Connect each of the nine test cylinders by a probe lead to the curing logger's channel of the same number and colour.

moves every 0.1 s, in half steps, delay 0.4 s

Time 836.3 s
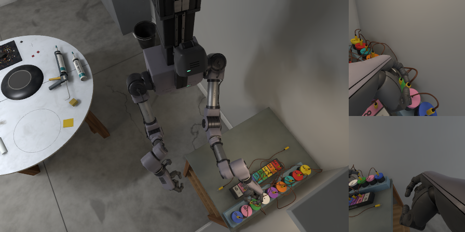C567 R512792276570570514507512401009t516530608i522563609m505543574r489540566l473538560e472815349 L600800247488567427401487504000t513464608i522444611m505455563r488457556l472460551e556792357

hold
hold
hold
L502500501
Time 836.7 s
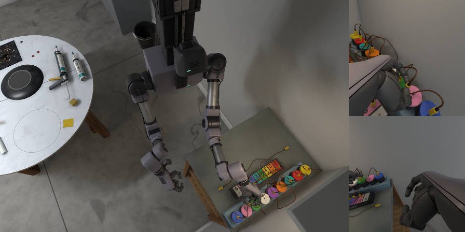C567 R512792276570570514507512401009t516530608i522563609m505543574r489540566l473538560e472815349 L600802247489567426401487504000t514464608i522444611m505454562r488457556l472460551e556793357

hold
hold
hold
L504506487494498504500
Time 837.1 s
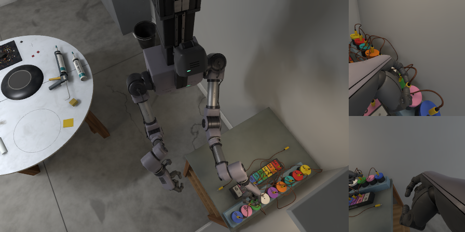C567 R512792276570570514507512401009t516530608i522563609m505543574r489540566l473538560e472815349 L601802247489567426401487504000t514464608i522444610m505454562r488457556l472460551e556793357

L508512475489498509500
L509514471
L507514473495500503500
L501514477
